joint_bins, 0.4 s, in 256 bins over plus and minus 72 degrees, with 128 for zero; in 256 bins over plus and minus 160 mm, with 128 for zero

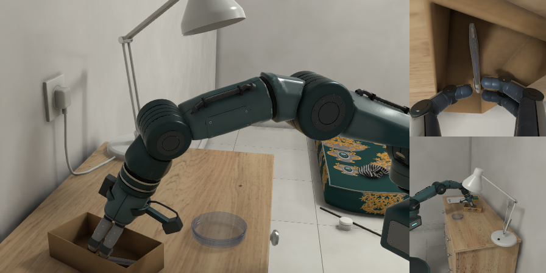R joints -58 -13 61 43 -16 55 -53, 357 613 31, 33 28 -90, -65 76 0, 9, tips 0 -13 107, 10 11 109, -10 11 109. Torso joints 472. Camera -256 875 450, 76 -56 -34, -59 -81 2

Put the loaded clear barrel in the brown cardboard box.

128 129 128 126 128 130 127 27 128 128 128 128 128 128 128 129 128 128
